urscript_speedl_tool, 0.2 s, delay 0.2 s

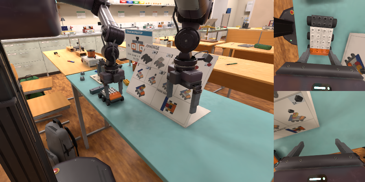R 146 269 464, 0 100 0, 44 0 -90, 110. L -121 350 688, 1 100 0, 81 -1 58, 63. Base. Camera 402, -1 44 90, 100 2 0

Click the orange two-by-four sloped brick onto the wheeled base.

speedl(in_tool([0.002, 0.000, 0.001, 0.00, 0.00, 0.00]), a=5) # right
rq_move(0) # right
speedl(in_tool([0.003, 0.000, -0.017, 0.00, 0.00, 0.00]), a=5) # left
rq_move(132) # left
set_base([0.000, 0.000, 0.00])
